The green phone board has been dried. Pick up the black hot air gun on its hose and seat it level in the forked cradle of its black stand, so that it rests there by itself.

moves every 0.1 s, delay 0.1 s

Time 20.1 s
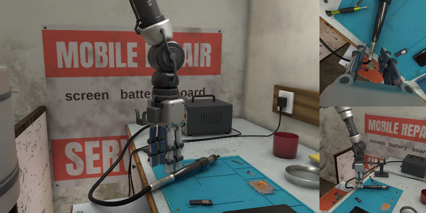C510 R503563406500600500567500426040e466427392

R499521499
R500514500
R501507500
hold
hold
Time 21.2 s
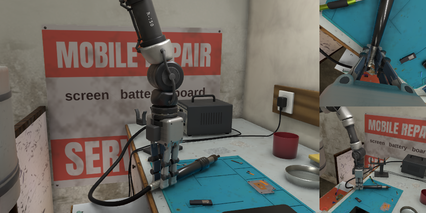C510 R503573406500600500566500425017e469434393

hold
hold
R500498500
R500490500
R500479501
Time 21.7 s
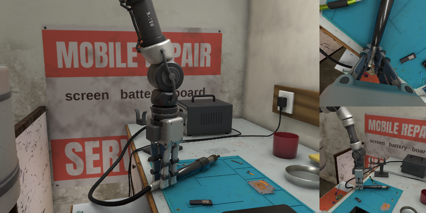C510 R503572406500600500566500425017e469434393

R499466504
R497459507
R496462508
R497473507
R498487503
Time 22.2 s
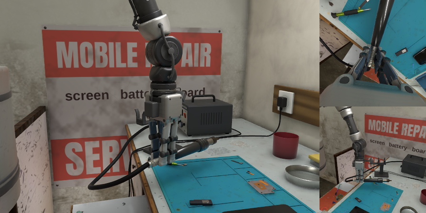C510 R502557408500600500566500425017e464421393

R500495501
hold
hold
R498486504
R495473509
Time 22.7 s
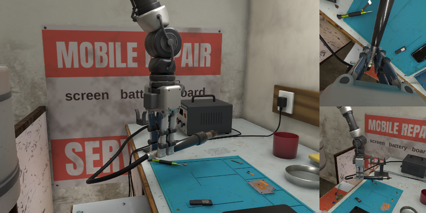C510 R501554409499600500566500425017e462419393

R490461519
R485458526500500500500
R482458534
R479462537500501501500
R477465540
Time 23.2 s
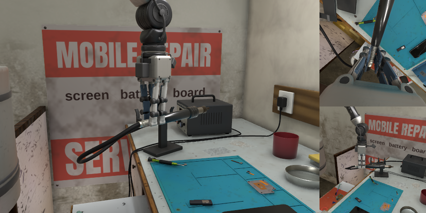C510 R494534421499600499566499425017e452407397

R477469542
R476475544
R475483546501501501500
R477497542
R481512534
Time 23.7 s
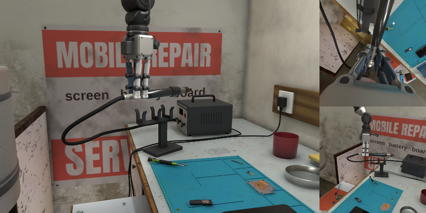C510 R482522443498600497566499425017e440400405

R488521521
R495521510
R500516503
R501509501
hold
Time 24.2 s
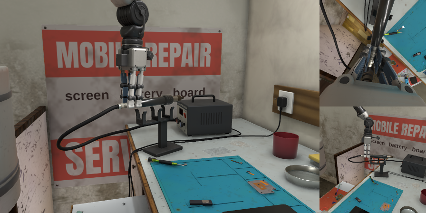C510 R478531450497600497566500425017e440406413

hold
hold
R500500500
R500503500
R500505500
R500505500
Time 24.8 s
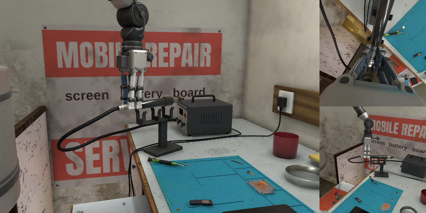C510 R478532450497600498566500425017e440407413

R500504500
R500504500
R500505501
R500505501
R500505501
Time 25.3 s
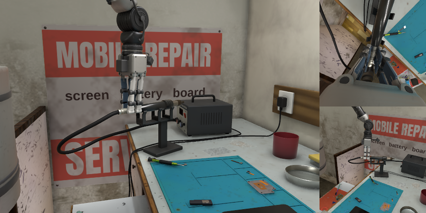C510 R478535450497600498566500425017e441409414

R500504500
R500504500
R500504500
R500505501
R501505501
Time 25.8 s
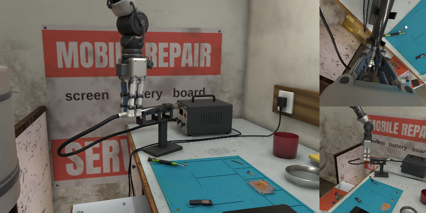C510 R477538450497600498566500425017e442410415

R501505501
R501504501
R500503501
R500499500500500500500
R500499500501500500500
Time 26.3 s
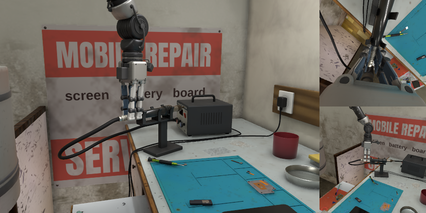C510 R478540450498600498566500425017e443412415

hold
hold
hold
hold
R500500501500501499510
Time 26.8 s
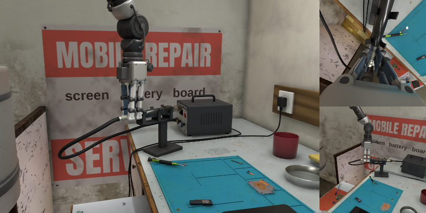C510 R478540450497600498566500425017e443412415

R500500501501502499505
hold
hold
R500500500500500500517
R500495500
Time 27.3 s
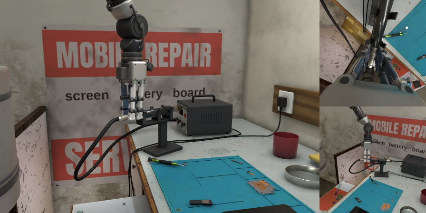C510 R478540450498600499565500424022e442412415

R500489500
R500478500
R500468500
R499460499503500497500
R496458496507500493500
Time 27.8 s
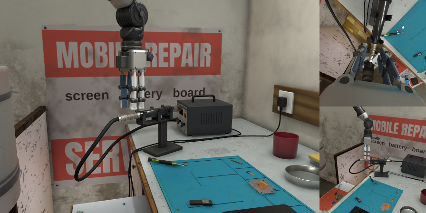C510 R478530450499600499565500424039e440406413

R492461492510500490500
R490466490511500489500
R489475489509500491500
R490483490508500492500
R493491494505500495500
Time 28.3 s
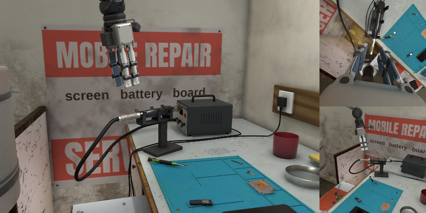C510 R473513446515598515565502424039e427389400

R497497497
hold
hold
hold
hold
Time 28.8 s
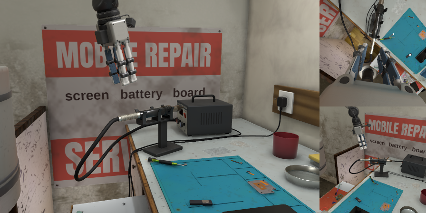C510 R472511445518597518565502424039e423386397

hold
hold
hold
hold
hold
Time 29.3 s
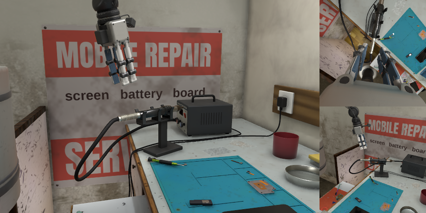C510 R472511445518597518565502424039e424386397

hold
hold
hold
hold
hold
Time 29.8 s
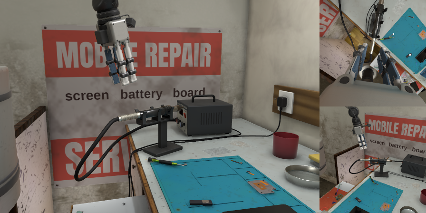C510 R472511445518597518565502424039e424386397

done
